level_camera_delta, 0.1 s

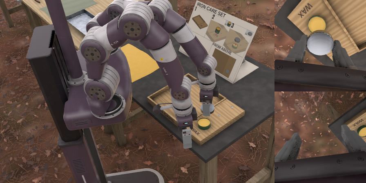R 43 966 869, 1 100 0, -8 0 100, 94. L 157 1044 1077, 1 100 1, 27 -1 96, 58. Base. Camera 1993, -9 64 76, 99 14 0

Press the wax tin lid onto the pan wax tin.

R501500502500500500500 L501500502500500500490 B497489500
